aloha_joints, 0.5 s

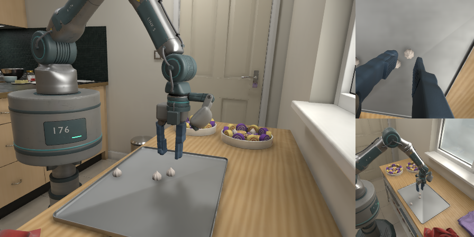R joints -24 49 97 0 34 79, 560 233 75, 0 0 -100, 82 58 0, 34. Torso joints 231. Base. Camera 1081 -135 335, -79 56 -23, 57 82 3
[-0.414, 0.856, 1.688, 0.001, 0.599, 1.371, 0.38, 0.231, 0.000, 0.000, 0.000]

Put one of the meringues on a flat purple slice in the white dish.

[-0.412, 0.947, 1.667, 0.000, 0.528, 1.371, 0.38, 0.231, 0.000, 0.000, 0.000]
